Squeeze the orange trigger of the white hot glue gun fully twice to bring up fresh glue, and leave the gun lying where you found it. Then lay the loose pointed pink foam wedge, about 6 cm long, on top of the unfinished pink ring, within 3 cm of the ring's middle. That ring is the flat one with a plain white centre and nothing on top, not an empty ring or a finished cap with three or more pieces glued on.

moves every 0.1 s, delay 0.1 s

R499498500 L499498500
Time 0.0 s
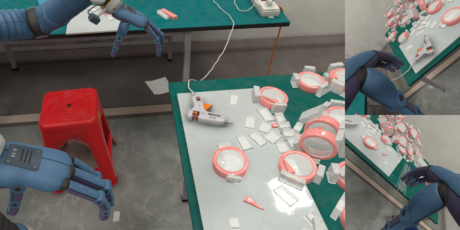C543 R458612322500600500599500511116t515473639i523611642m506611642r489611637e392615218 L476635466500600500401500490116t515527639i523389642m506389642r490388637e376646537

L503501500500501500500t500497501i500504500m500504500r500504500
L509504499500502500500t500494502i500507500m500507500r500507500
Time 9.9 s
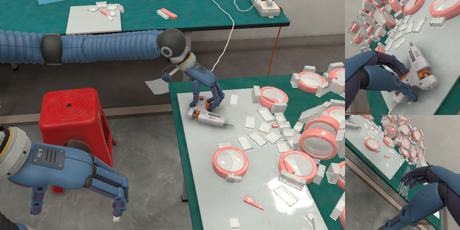C543 R468618327499600500598501517105t515482641i523602642m506602642r489602637e397619222 L527678456500600500402500521051t513487645i524423643m506418642r489431637e396658509

R542523522499491501500t500507502i500489500m500490500r500490500 Lt500498501m500501500
R543523523500491500500t500510500i500490500m500490500r500490500e521512524 Lt500500501i500498500m500499500r500496500
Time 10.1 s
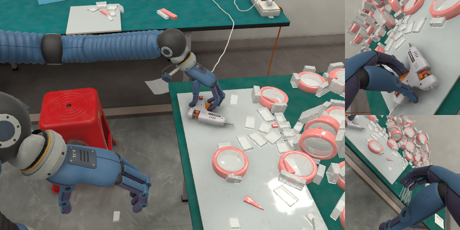C543 R477623331497600499597503524092t515487642i523594642m506595642r490595637e402622227 L527678456500600500402500521052t513488645i523423643m506417642r489430637e396658509

R543523523500491500500i500490500m500489500r500490500 Lt501508499i500494499m500496499r500491500
R543523522500491500500t500506499i500490500m500489500r500489500 Lt502515497i500490499m500492500r500486500
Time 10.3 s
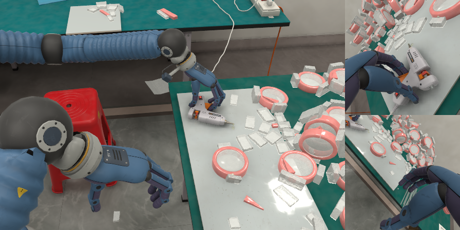C543 R486628335497600499595503530079t515494642i523588642m506588642r490589637e406624232 L527679456500600500402500521058t513490645i523420643m506414642r489426637e396658509

R543523523500491499500t500505500i500489500m500489500r500489500 Lt502519496i500490500m499489500r500486500
R543523523500490499500t500507498i500489500m500490500r500489500 L499498500t501515496i500491500m499488500r501490501
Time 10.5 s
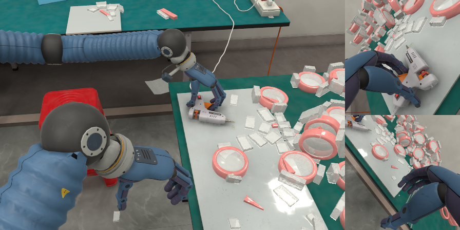C543 R496634340496600499593504537073t515493643i523581642m506581642r490581637e410626238 L527679456500600500402500521077t515502643i523413642m506408642r489416637e396658509

R543523522500490500500t500508500i500495500m500495500r500495500 Lt500508498i500494500m500493500r500490500
R543523522500491500500t500507501i500495500m500495500r500495500e520508533 Lt500503500m500498500
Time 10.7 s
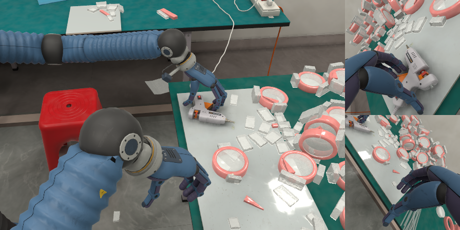C543 R505639344496600498590504544061t515500643i523575642m506576642r490576637e415629245 L527679456500600500402500521090t515509641i523408642m506401642r490410638e396658509

R543523522500491500500t500508501 L499497500m500502500
R543522522500491499500t500501500i500499500m500499500 L499490500m500503500r500499500
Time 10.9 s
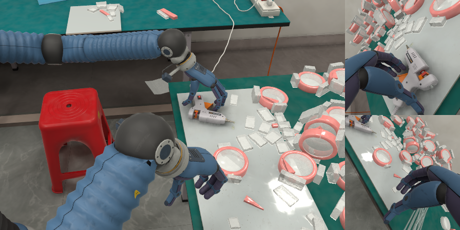C543 R515644349495600498587505550054t515504643i523573642m506573642r490574637e419630251 L527678456500600500402500521091t515510641i523407642m506402642r489406637e396657509

R543523522500491499500t500508501i500495499m500497499 L498481501m500503500
R543523522499491499500t500502500i500499500m500499500 L497467501m500503500
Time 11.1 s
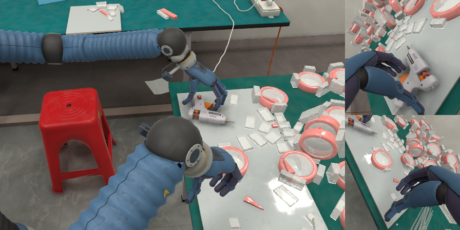C543 R524650353495600498583505555052t515505644i523572642m506573642r490573637e423631259 L527675456500600500402500521090t515510642i523407642m506404642r489406637e396656509

R543522522499491500500t500505500 L493456502m500503500e506481503
R543523522500491500500i500502500 L481453505e499483512
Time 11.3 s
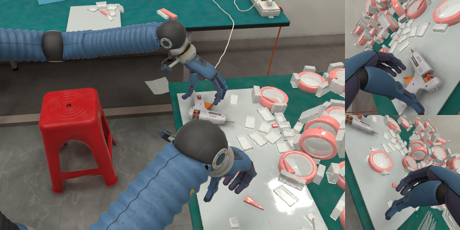C543 R534655358494600496579507561047t515509644i523571642m506572642r490573637e427632269 L526667456500600500402500521089t515510642i523407642m506406642r489406638e397652510

R541524522500491499500m500501500 L467457509e489490521
R537526519499491499500i500501500 L456467513e481498526
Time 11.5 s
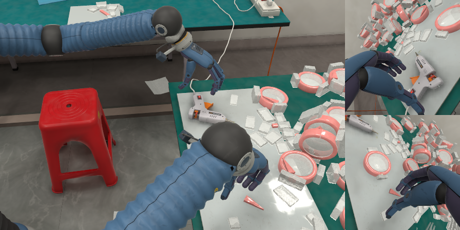C543 R543661362494600496575507566045t515512644i523572642m506572642r490573637e431632279 L520658458501600501402500521089t515511641i523407642m506407642r489406638e395650516

R531522516499493499500 L452472514e476500528
R522517511500496499500 L453477513e476500526
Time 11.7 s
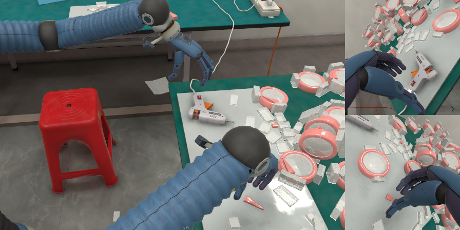C543 R550666365494600495571508570046t515512644i523572642m506573642r490573637e434632289 L510652461501600501402501521089t515511641i523407642m506407642r489406638e389650522

R513511506 L458481511e479500522
R506504502 L469486507e485500515
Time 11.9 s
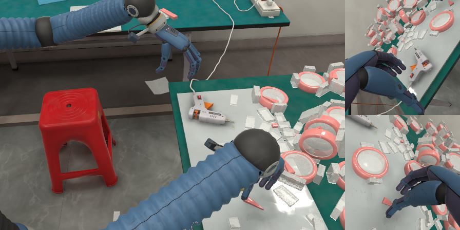C543 R553669367494600495570508571046t515512644i523572642m506573642r490573637e435632293 L501648464501600500402501521089t515511641i523407642m506407642r489406638e384649528

L480490504
R499498499 L491494501
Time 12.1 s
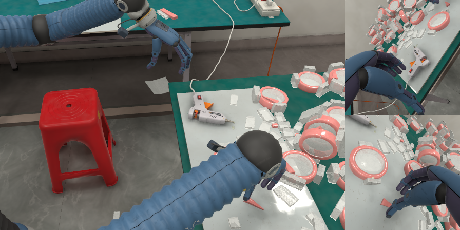C543 R554669367495600495570507571046t515512644i523572642m506573642r490573637e435632294 L497646465501600500402501521089t515510641i523407642m506407642r489406638e382649530

L497497500
R499499499
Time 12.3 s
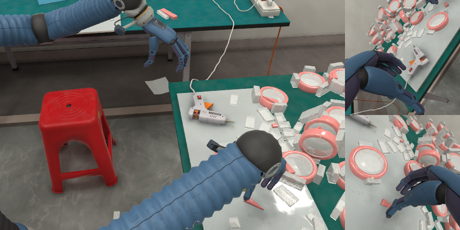C543 R554670367495600495570507571046t515512644i523572642m506573642r490573637e435632294 L496646465500600500402500521089t515511641i523407642m506407642r489406638e382649531

hold
L498498499
hold
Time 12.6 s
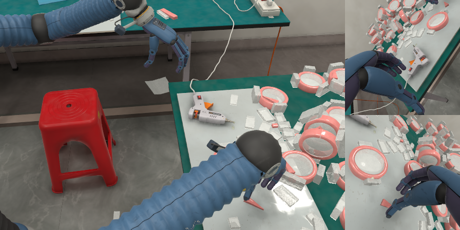C543 R554670368495600495570507571046t515512644i523572642m506573642r490573637e435632294 L496646465500600500402500521089t515511641i523407642m506407642r489406638e382649531

R499497498 L499498499
R498496498
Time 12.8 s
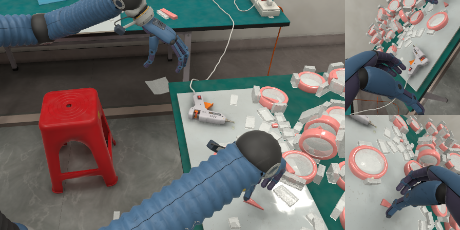C543 R554670367495600495570507571046t515512644i523572642m506573642r490573637e435632294 L496646465500600500402500521089t515510641i523407642m506407642r489406638e382649531

R498496498
R498497498
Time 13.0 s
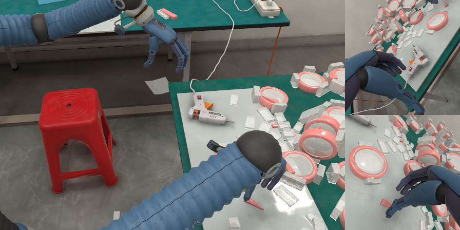C543 R554669367495600495570507571046t515512644i523572642m506573642r490573637e435632293 L496646465500600500402500521089t515511641i523407642m506407642r489406638e382649531

hold
hold
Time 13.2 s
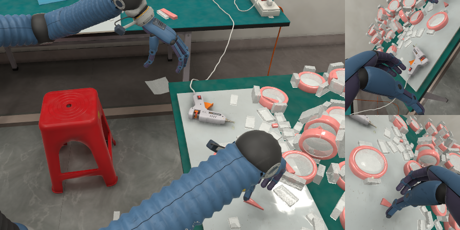C543 R554669367495600495570507571046t515512644i523572642m506573642r490573637e435632293 L496646465500600500402500521089t515511641i523407642m506407642r489406638e382649531

R499504499t499501500m500499500r500499500
R499510499t499504500i500496500m500496500r500496500
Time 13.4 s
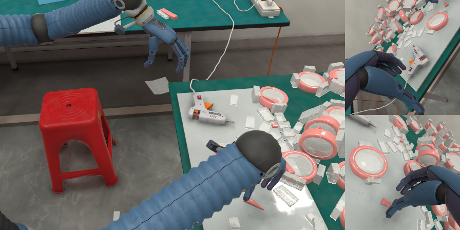C543 R554670367495600495570507571046t515512644i523572642m506573642r490573637e435632293 L496646465500600500402500521089t515510641i523407642m506407642r489406638e382649531

R499517499t500505500i500493500m500493500r500495500
R499519499t500505500i500495500m500495500r500495500
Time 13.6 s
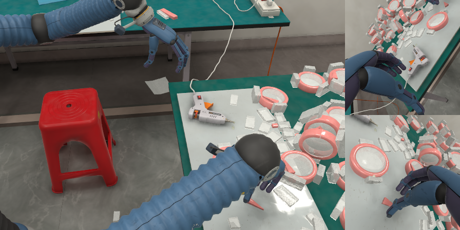C543 R554673367495600495570507571038t515516644i523569642m506569642r490569637e434634293 L496646465500600500402500521089t515511641i523407642m506407642r489406638e382649531

R498518499t500505500i500495500m500495500r500495500
R499513499t500502500i500499500m500499500r500495500
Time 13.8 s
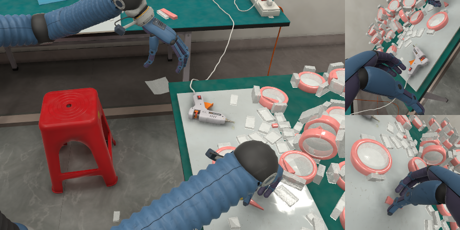C543 R553678367495600495570507571032t515519644i523566642m506566642r490566637e434636294 L496646465500600500402500521089t515511641i523407642m506407642r489406638e382649531

R499509499t500506500i500496499m500498499
R499505499t500501500i500498500m500498500
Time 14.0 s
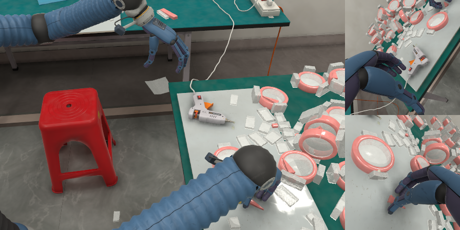C543 R554680367495600495570507571029t515521644i523564642m506565642r490563637e434637294 L496646465500600500402500521089t515510641i523407642m506407642r489406638e382649531

Rt500503500m500499500
Rt500506501i500497500m500498500
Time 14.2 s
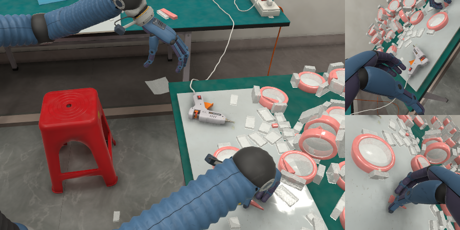C543 R554680367495600496570507571026t515522644i523563642m506563642r490563637e434638294 L496646466500600500402500521089t515511641i523407642m506407642r489406638e382649531

Rt500508500r500495500
Rt500507500i500496499m500497499
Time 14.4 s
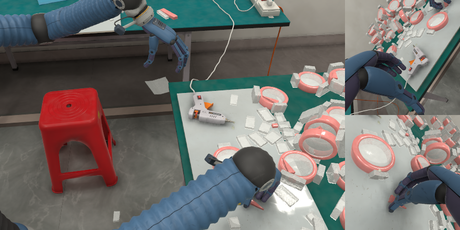C543 R554680367495600496570507571021t515526645i523561641m506562642r490562637e434638294 L496646465500600500402500521089t515511641i523407642m506407642r489406638e382649531

Rt500506500r500495500
Rt500505500i499497500m500497500r500497500
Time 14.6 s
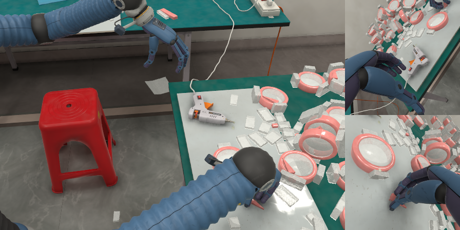C543 R554680367495600495570507571017t515528645i523559641m506561641r490558637e434638294 L496646465500600500402500521089t515510641i523407642m506407642r489406638e382649531

Rt500505500
Ri500498500m500498500r500498500
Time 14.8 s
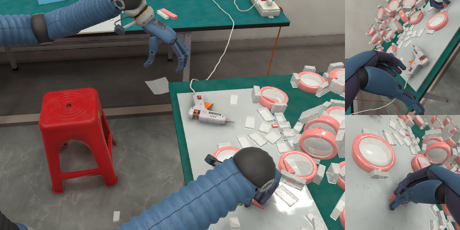C543 R554680367495600495570507571015t515529645i522558641m506559641r490556637e434638294 L496646465500600500402500521089t515511641i523407642m506407642r489406638e382649531

Rt501506500i500498500m500498500r500498500
hold
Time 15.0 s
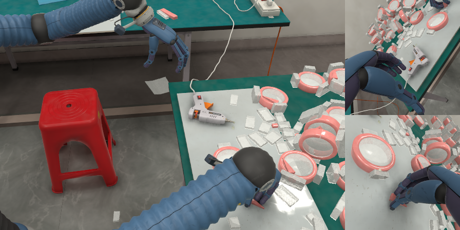C543 R554680367495600495570507571013t515529645i523557641m506558641r490555637e434638294 L496646465500600500402500521089t515511641i523407642m506407642r489406638e382649531

Ri500498500r500499500
Rt501506500i500497500m500499500r500499500
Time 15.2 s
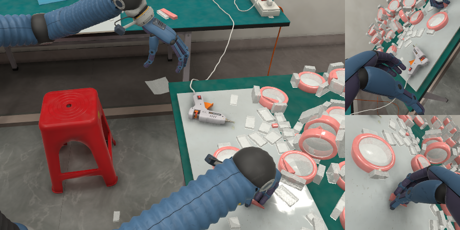C543 R554680367495600495570507571012t515530645i523557641m506558641r490554637e434638294 L496646465500600500402500521089t515510641i523407642m506407642r489406638e382649531

hold
Rm500498500r500499500
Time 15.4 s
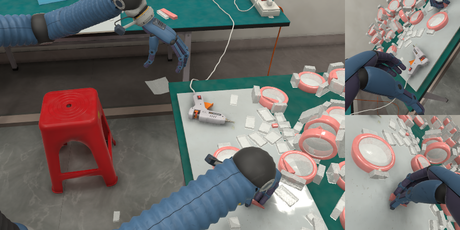C543 R554680367495600495570507571012t515530645i523556641m506557641r490554637e434638294 L496646465500600500402500521089t515510642i523407642m506407642r489406638e382649531

Rt501506500i500497499r500499500
hold
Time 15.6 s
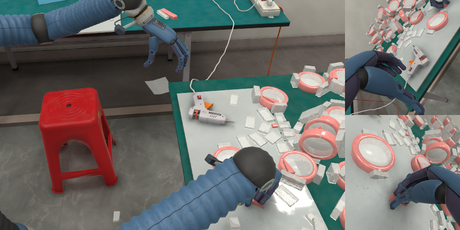C543 R554680367495600495570507571011t515530645i523556641m506556642r490553637e434638294 L496646465500600500402500521089t515511641i523407642m506407642r489406638e382649531

hold
hold
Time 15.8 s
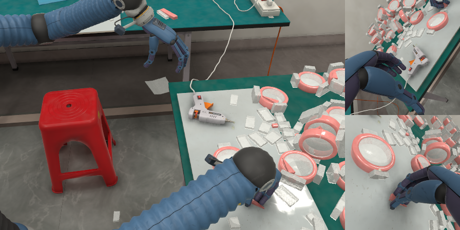C543 R554680367495600495570507571011t515530645i523555641m506556642r490553637e434638294 L496646465500600500402500521089t515511641i523407642m506407642r489406638e382649531

R498499499
hold
Rt501506499r500499500
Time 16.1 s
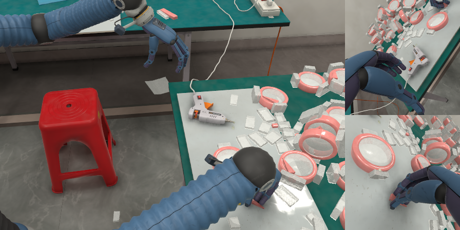C543 R553680367495600495570507571010t515531645i523555641m506556642r490553637e434638294 L496646465500600500402500521089t515511641i523407642m506407642r489406638e382649531

Ri499497499
Rt501507499
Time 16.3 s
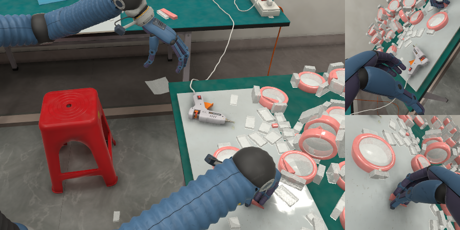C543 R553680367495600495570507571010t515531644i523555641m506556642r490553638e434638294 L496646465500600500402500521089t515511641i523407642m506407642r489406638e382649531

Ri499496499m500497500r500498500
Ri499495499
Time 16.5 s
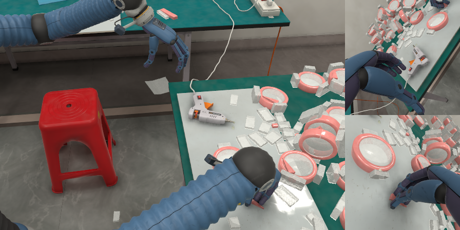C543 R553680367495600495570507571009t515532644i523555641m506556642r490553638e434638294 L496646465500600500402500521089t515510641i523407642m506407642r489406638e382649531

Rt500507500r500498500
Rt500508500i500494499r500498500
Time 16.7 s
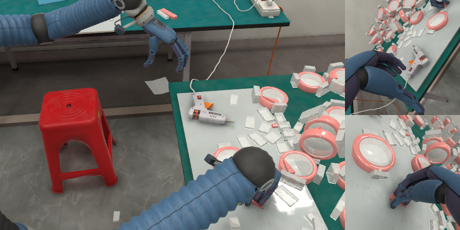C543 R553680367495600495570507571008t515532644i522555641m506555642r490551638e434638294 L496646465500600500402500521089t515511641i523407642m506407642r489406638e382649531

R499498499
R499492499
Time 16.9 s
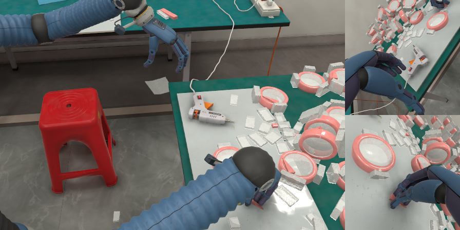C543 R553680367495600495570507571008t515532644i523554642m506555642r490551638e434638294 L496646465500600500402500521089t515511641i523407642m506407642r489406638e382649531

R499484500e503490505
R498470501t501506499i499496498m500498499r500498499
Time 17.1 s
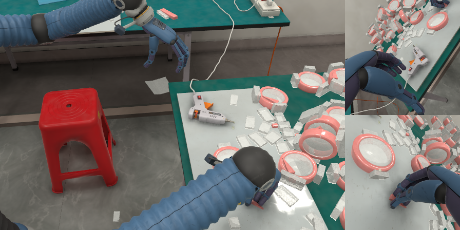C543 R553679367495600495570507571007t515532644i523554642m506555642r490551638e434636293 L496646465500600500402500521089t515510641i523407642m506407642r489406638e382649531

R496462505t500505500i499497499
R491466519
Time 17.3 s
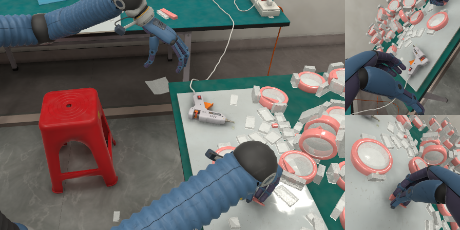C543 R553672367495600495570507571007t515532644i523554642m506554642r490550638e435632293 L496646465500600500402500521089t515511641i523407642m506407642r489406638e382649531

R486478534500499500500m500499500
R483489542
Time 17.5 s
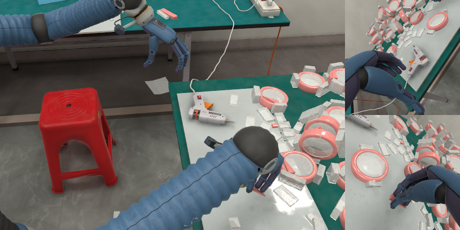C543 R551666373495600495570507571007t515532644i523554642m506554642r490550638e435631296 L496646465500600500402500521089t515511641i523407642m506407642r489406638e381649531

R482495543
R483498539e502500521
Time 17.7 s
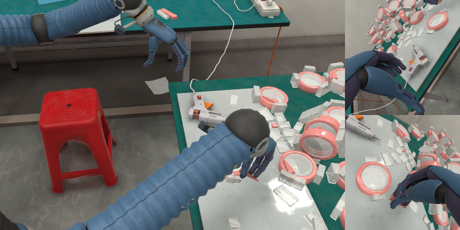C543 R548665382495600495570507571007t515532644i523554642m506554642r490550638e436631299 L496646466500600500402500521089t515510641i523407642m506407642r489406638e382649531

R485500535
R488505527
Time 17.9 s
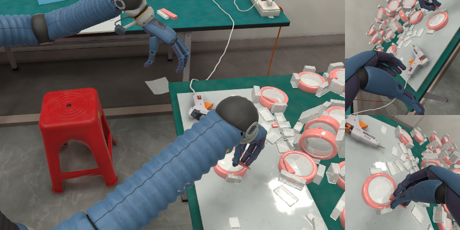C543 R545665391495600495570507571008t515532644i523554642m506554642r490550638e436631302 L496646465500600500402500521089t515511641i523407642m506407642r489406638e382649531

R490513520
R494515512
